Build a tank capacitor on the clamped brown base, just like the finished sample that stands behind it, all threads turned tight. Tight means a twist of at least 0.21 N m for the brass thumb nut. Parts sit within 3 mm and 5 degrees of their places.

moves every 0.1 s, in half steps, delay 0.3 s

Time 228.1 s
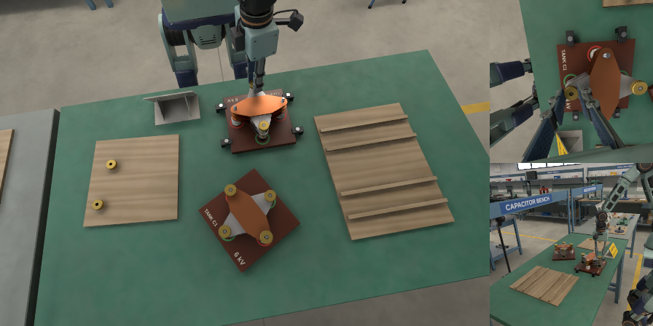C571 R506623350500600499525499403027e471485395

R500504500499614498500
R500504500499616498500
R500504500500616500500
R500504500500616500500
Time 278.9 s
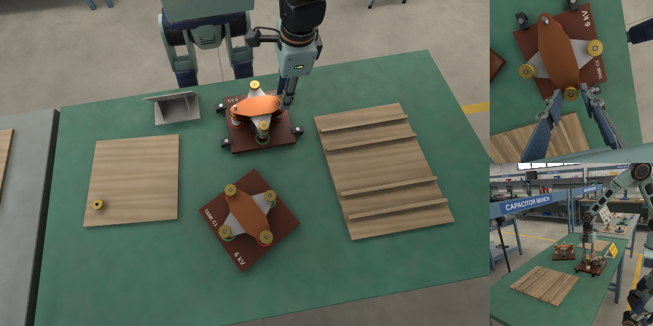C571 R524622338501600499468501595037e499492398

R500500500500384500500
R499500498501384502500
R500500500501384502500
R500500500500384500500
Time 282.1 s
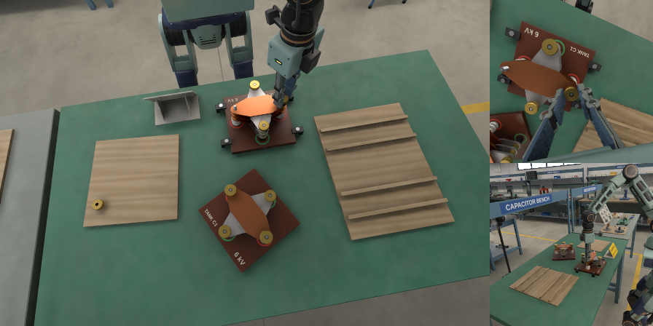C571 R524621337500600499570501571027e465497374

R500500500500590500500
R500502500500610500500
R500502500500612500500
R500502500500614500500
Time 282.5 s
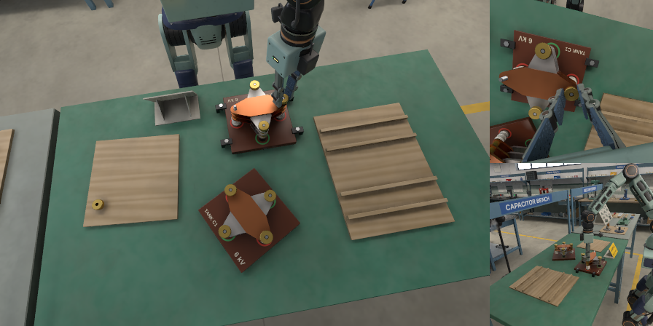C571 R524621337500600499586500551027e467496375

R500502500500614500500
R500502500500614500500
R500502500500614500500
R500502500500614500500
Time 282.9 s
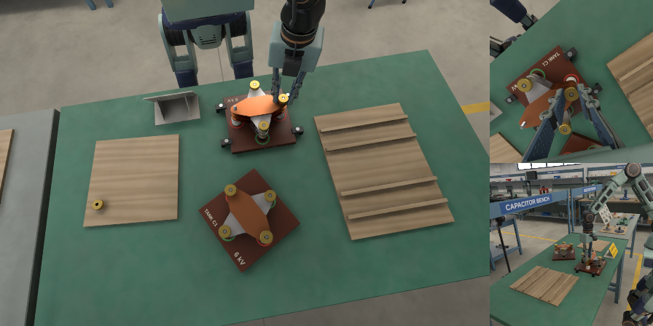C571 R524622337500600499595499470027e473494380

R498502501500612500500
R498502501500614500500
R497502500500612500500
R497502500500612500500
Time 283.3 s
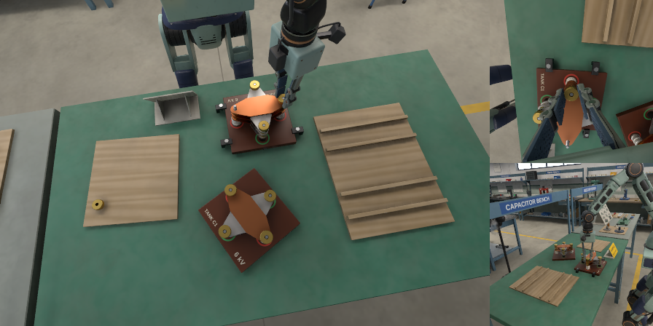C571 R524622337501600499528499404027e480492385

R497502500500614500500
R498502501500614500500
R498502501500612500500
R498502501500612500500
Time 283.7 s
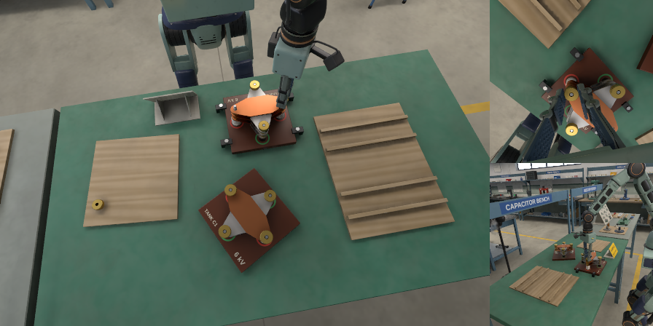C571 R525622337501600499454500411027e484491387

R498502501500614500500
R498502501500612500500
R498502501500612500500
R498502501500612500500
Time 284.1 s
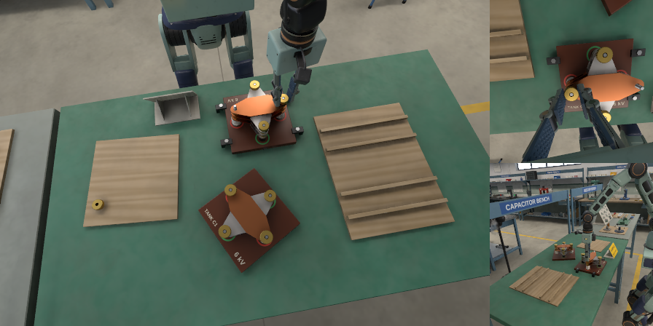C571 R524622337501600499403500477027e489491391

R498502501500612500500
R498502501500612500500
R498502501499614498500
R498502501499612498500
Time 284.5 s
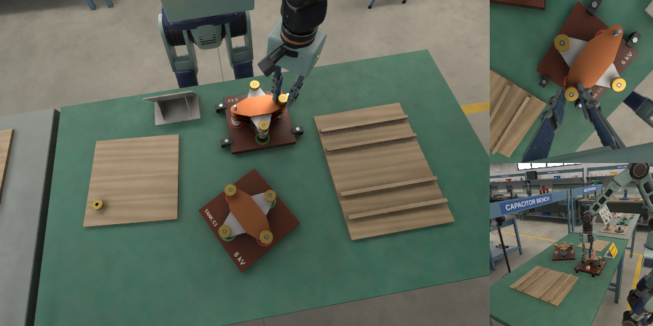C571 R524622337500600499419501559027e495492394

R498502501500614500500e534508522
R498502501500616500500
R500502503500612500500
R501502502500614500500
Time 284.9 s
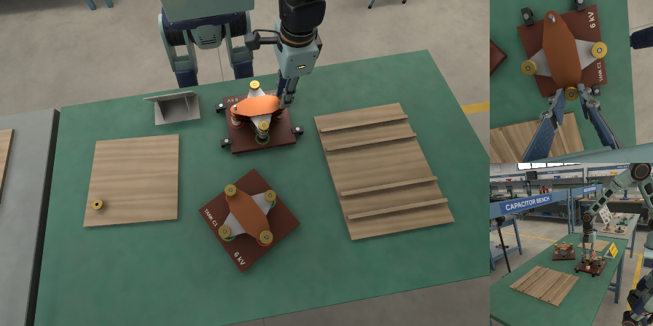C571 R524622337501600499504500600026e502493399

R501502502500608500500
R502502499498570501500
hold
R500500500500504500500
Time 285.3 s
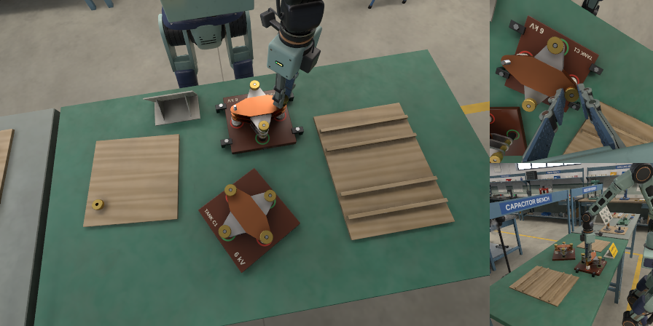C571 R524622338501600499576500565028e508495403

hold
R500500500500502500500
R500500500500510500500
R500502500500520500500
R500502500500522500500
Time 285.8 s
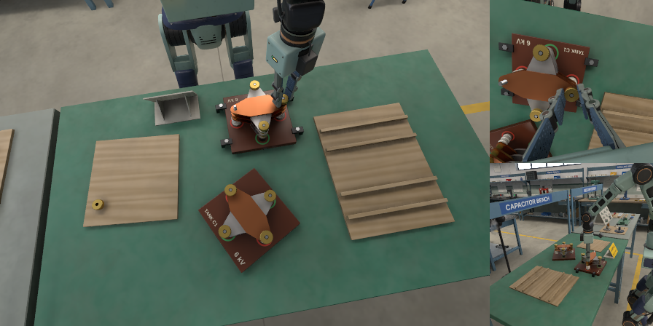C571 R524622338501600499583500556026e509496404

R500502500500522500500
R500502500500516500500
hold
hold
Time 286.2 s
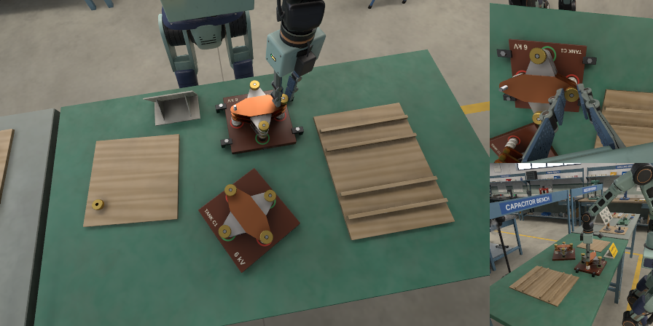C571 R524622338501600499589500546026e511496405

R500502500500504500511
hold
hold
hold
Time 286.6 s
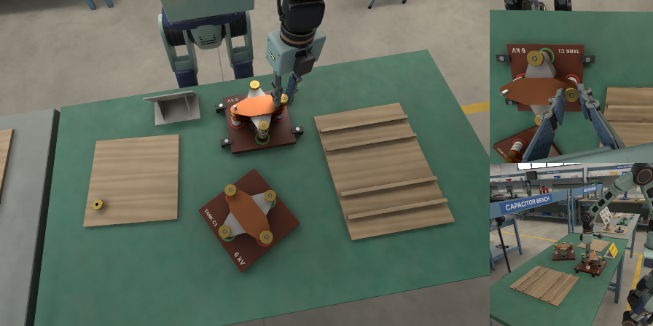C571 R524622338501600499590500543026e511496405

hold
hold
R500484500500492500500
R495470496500480500500
R471460485500464500500
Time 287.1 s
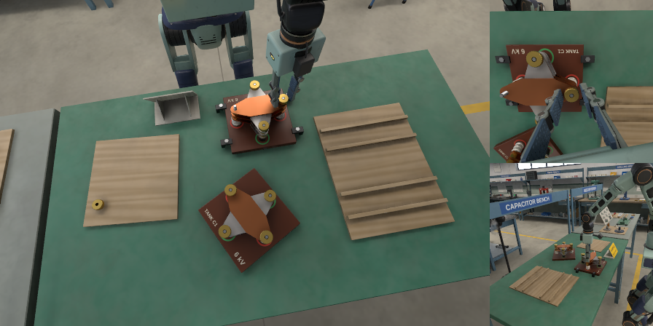C571 R524623338501600499591500541037e511496405

R441462469500448500503
R417476458503440500500
R405492452503436500500
R403500448500434500500
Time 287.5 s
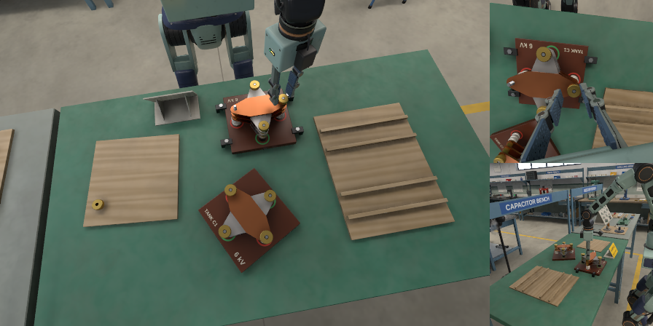C571 R522617337501600499584500555037e507493405

R404500450500436500500
R404500450500436500500
R402502447500434500500
R402502447500434500500
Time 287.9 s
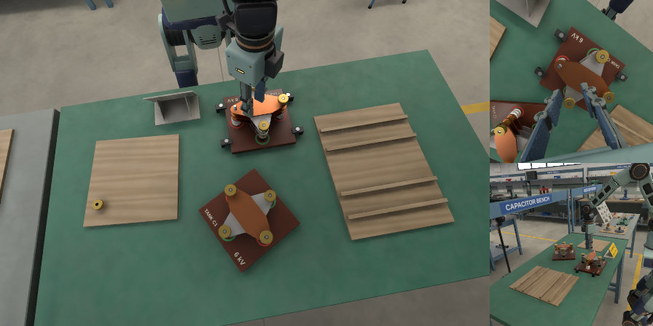C571 R502614326501600500549500587040e496491396

R401500450498434501500
R403500448498434501500
R400500448500434500500
R403502448500436500500
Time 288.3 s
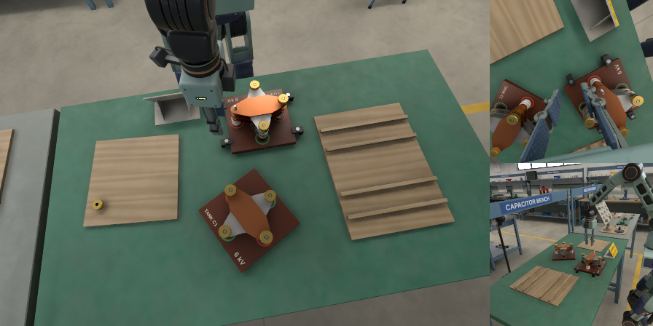C571 R480614315501600501502499600040e486493385

R400500448498434501500
R403500448498434501500
R403500448499436498500
R402502447497436500500
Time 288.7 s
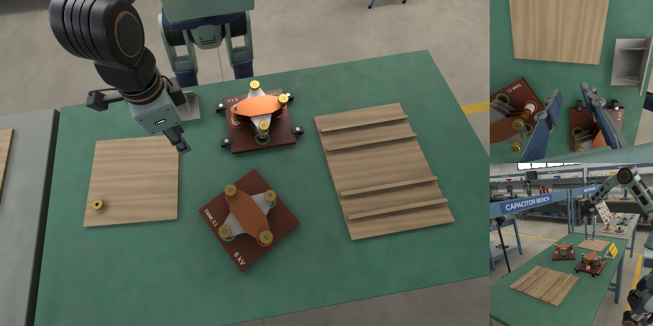C571 R459614303501600501454500589040e475497375

R402502447497434500500
R404500450498434501500
R403502448498436501500
R404508447497436500500
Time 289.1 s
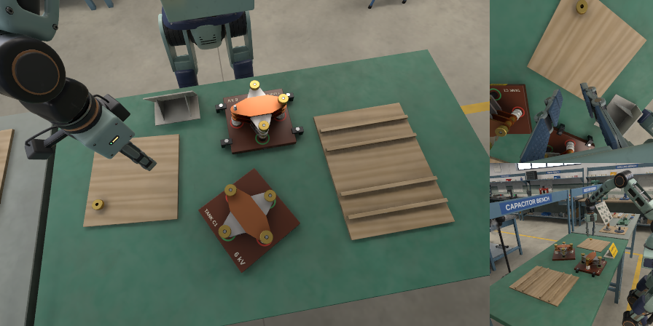C571 R434614290500600500414500550040e458507363

R406520449499436498500
R412542454498434501500
R430564461497436500500
R457576473497446500500
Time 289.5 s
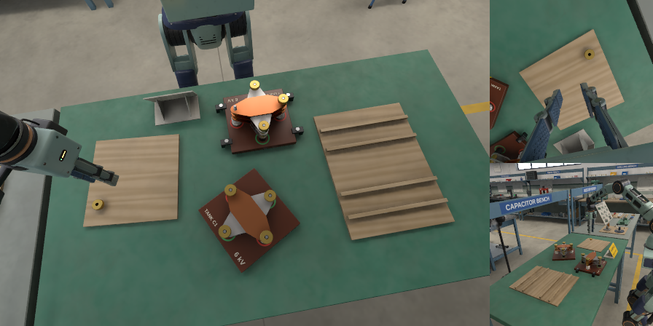C571 R416614280500600500400500510040e446516357

R479574486498462501500
R495554494497480502500
R499534498
R500516500498498501500
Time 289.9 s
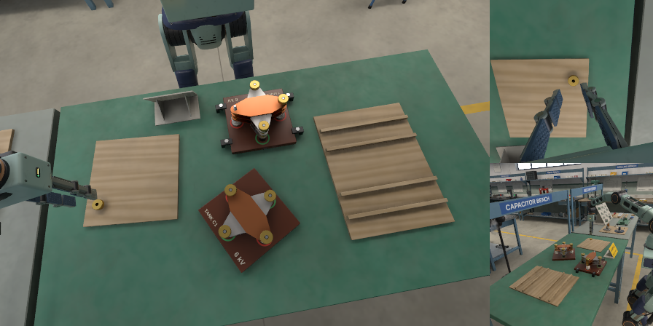C571 R400627272501600500407501464040e433536350

hold
hold
hold
R501512502
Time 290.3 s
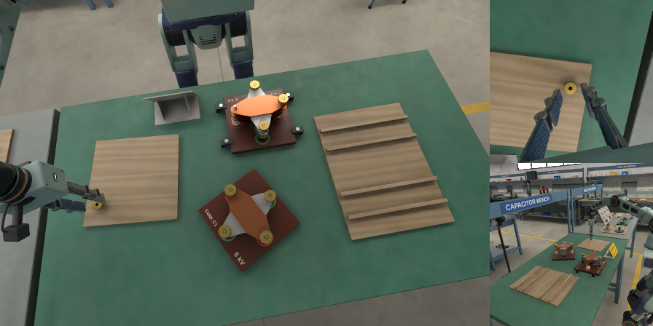C571 R399636271500600499411500455040e432541349

R501524502
R503528500
R502524499
R500514500
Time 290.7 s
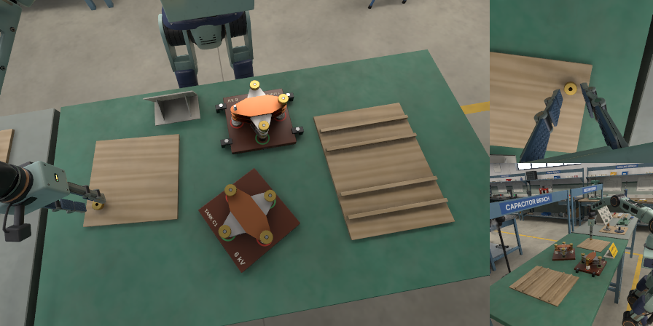C571 R399636271500600499411500455040e432541349

hold
hold
R500500500
R500500500500500500460
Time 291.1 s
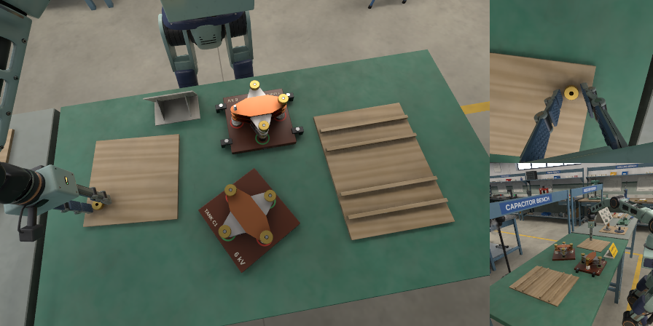C571 R399641271500600499411500455040e432543348

hold
R500500500
hold
hold
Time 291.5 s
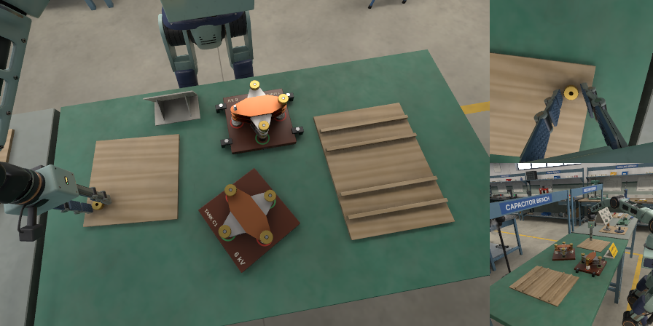C571 R399641271500600499411500455039e432543348

hold
R500498500
R500486500
R500468500
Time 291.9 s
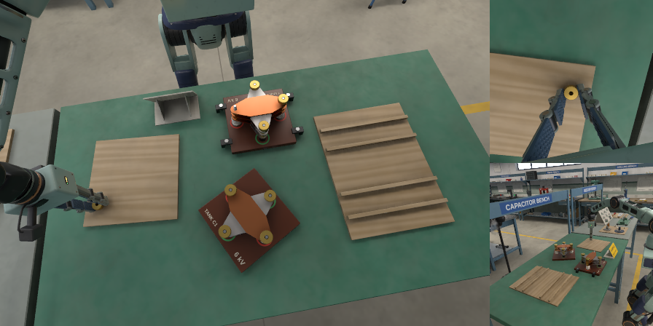C571 R399641271500600499411500455026e432543348

R501440502500494500500
R506416505500482500500
R521406514502456499500
R541412527502430499500e523422530
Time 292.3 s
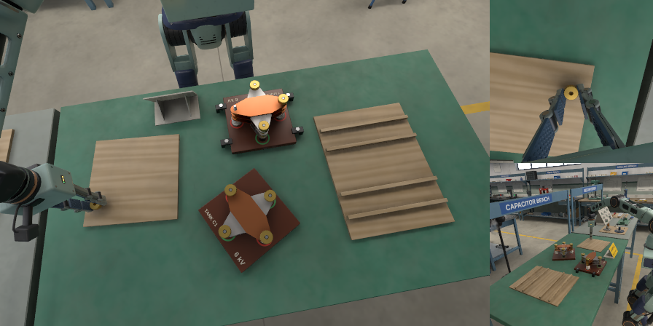C571 R399636271500600499411500455026e432539350

R563434540502418499500
R579456550502416499500
R588476556502416499500
R589490558501416502500
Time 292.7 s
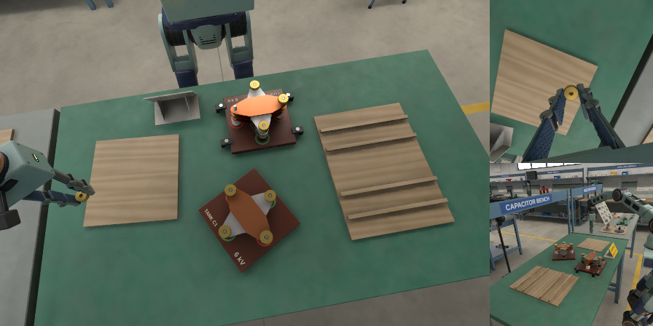C571 R405617275501600499435499424026e436522357

R591498559501416502500
R591500559502416499500
R589498558502418499500
R589498558502418499500
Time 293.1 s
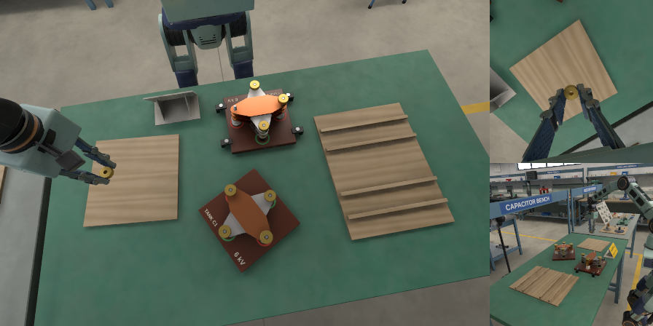C571 R425613288500600499495499400026e443505368

R589498558502416499500
R589500558502418499500
R591500559502418499500
R591498559502416499500
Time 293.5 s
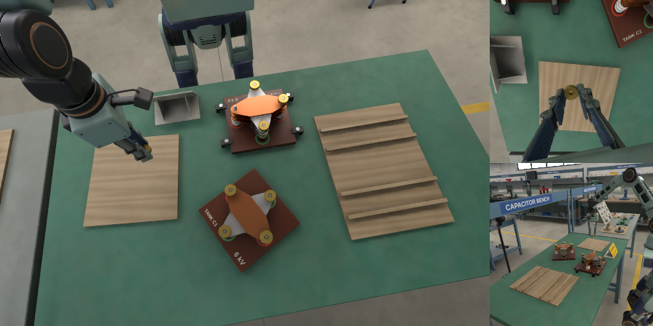C571 R445613301499600499555500417026e447496377

R589498558502416499500
R589500558502418499500
R589500558500416497500
R585500556500420497500
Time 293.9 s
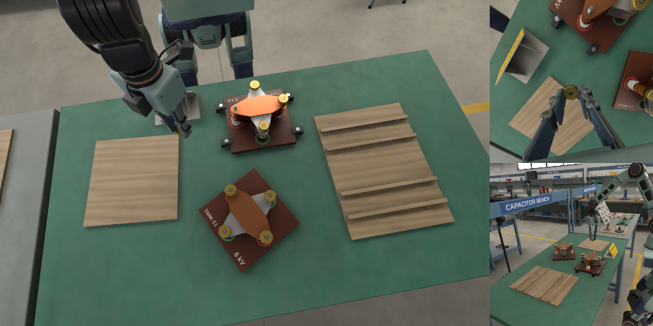C571 R462613312499600499591500459026e450492383

R576502550502430499500e499496508
R564504541502442499500e484504495
R541508527502466499500e481508489
R524510515e489508489
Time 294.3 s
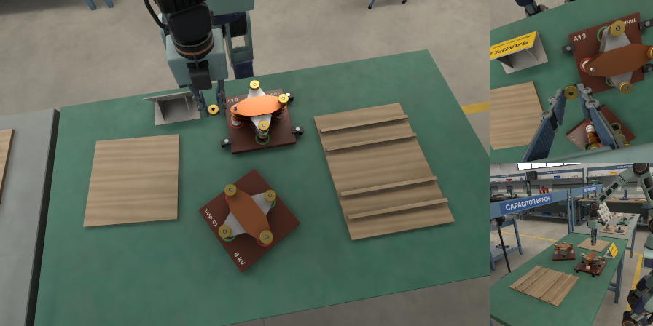C571 R484613327500600499596500528026e453488389

R512508506500498497500e494506492
Re496502498
hold
hold
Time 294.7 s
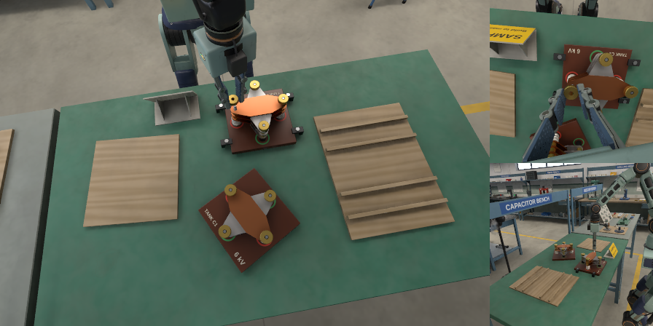C571 R492615332500600499588500548026e451490387

R499508498
R498516497e492510483
R499520498e487512480
R500518500e489512483
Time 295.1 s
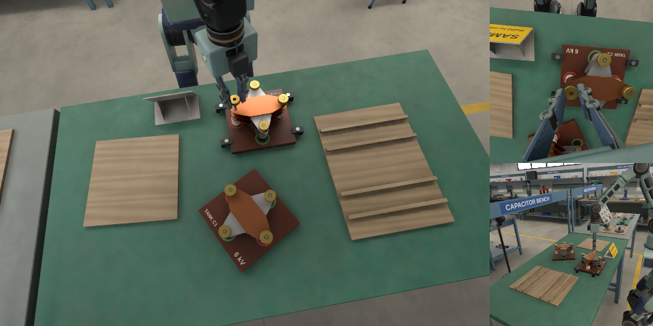C571 R492615332501600499588500548026e450490387

R500516500498500501500e496510488
R500514500
hold
hold
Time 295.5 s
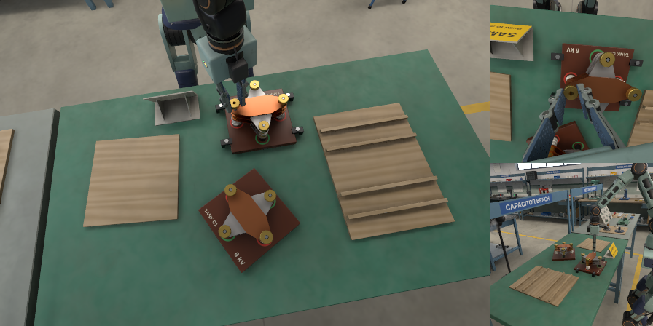C571 R492620331501600499588500548026e448493382

R498502501500550500500
R498502501502598499500
R498502501500614500500
R498504501500616500500
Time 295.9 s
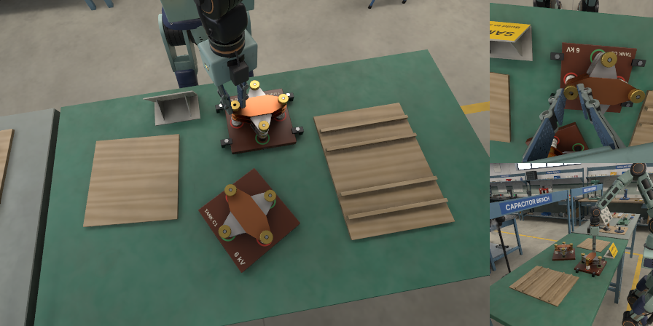C571 R492621331500600499590500544026e450492383

R498504501502618499500
R498504501502618499500
R500504503500618500500
R500504503500616500500
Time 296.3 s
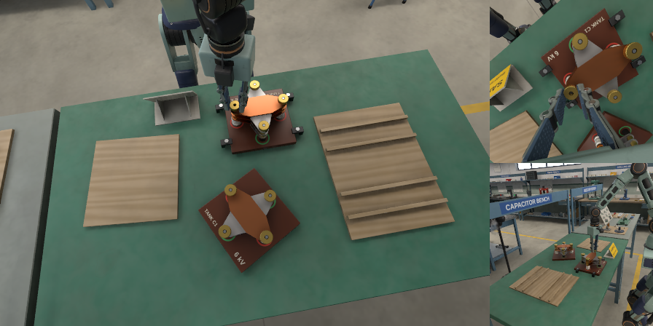C571 R492621331500600499596499471026e455490385

R500504503500616500500
R500504503500618500500
R500504503500616500500
R500504503500616500500
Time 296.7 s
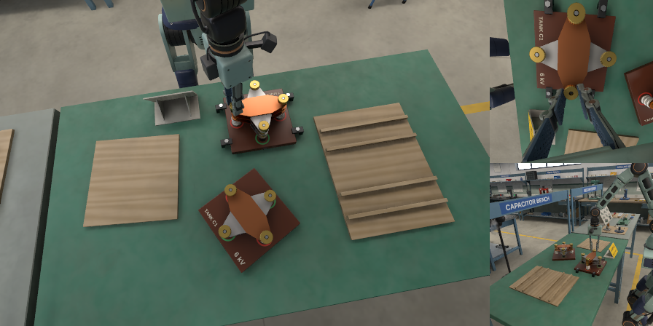C571 R492621332500600499537499407026e462489387

R500504503500618500500
R501504504499618498500
R500504503499616498500
R501504502502616499500
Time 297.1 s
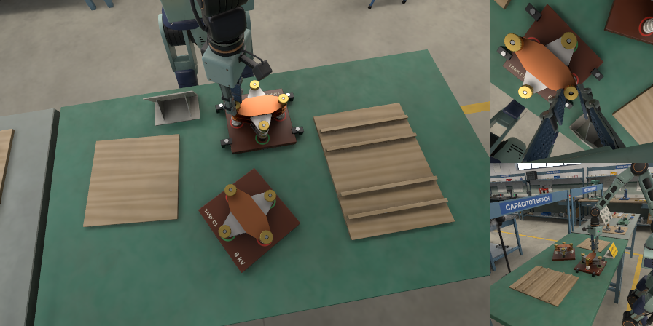C571 R492621332500600499452499412026e468488389

R501504502502616499500
R501504502502616499500
R501504502502618499500
R501504502500616500500
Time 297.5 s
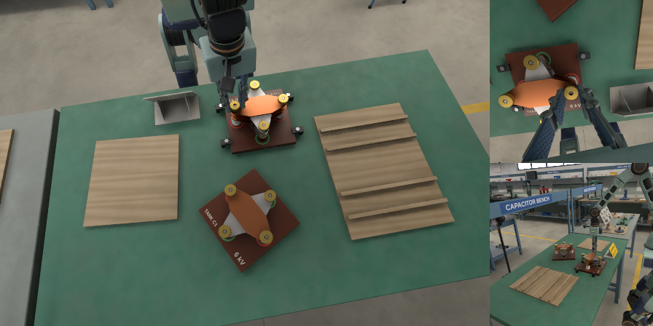C571 R492621332500600499401500483026e473487391

R500504503499618498500
R500504503499618498500
R498504501500616500500
R498504501502616499500
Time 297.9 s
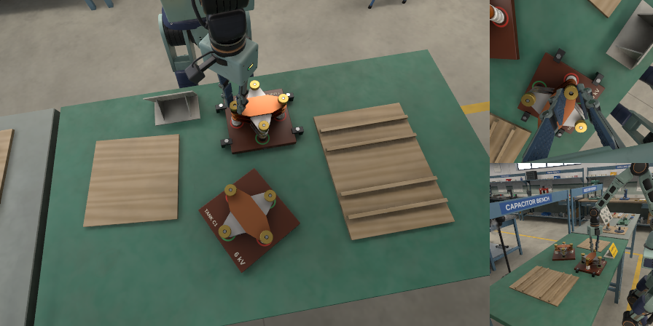C571 R492621332500600499424501565026e478488392

R498504501500618500500
R498504501500616500500
R498504501500616500500
R497504502500618500500
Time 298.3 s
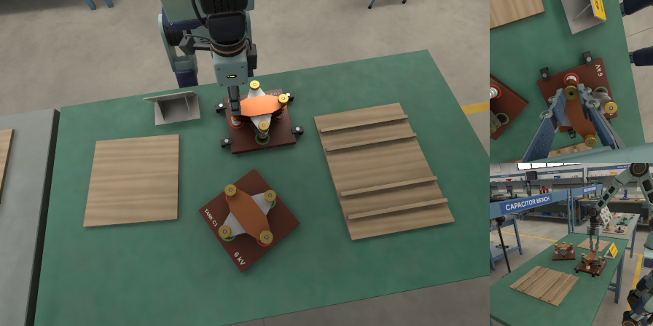C571 R493621332501600499514501599026e485489394

R498504504500616500500
R498504504500608500500e542512508
R498504504500568500500
R498504504500524500500
